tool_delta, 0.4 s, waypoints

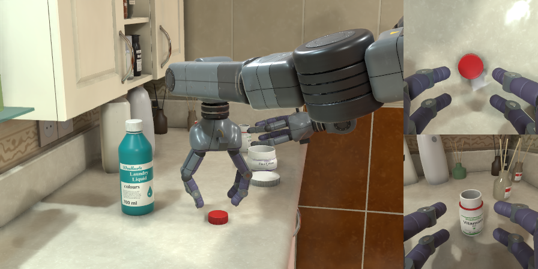R 173 401 1590, -90 27 35, 37 1 93, 67, tips 22 -43 176, 22 43 176, -22 43 176, -22 -43 176. L 26 411 1077, 0 100 0, -99 0 -14, 59, tips 22 39 176, 22 -39 176, -22 -39 176, -22 39 176. Camera 1340, 0 24 97, 100 1 0

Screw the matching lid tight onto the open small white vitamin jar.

R487502546499500499501i500500500m500500500r500500500 L501500530500499500501t500501500i500500500m500500500r500500500
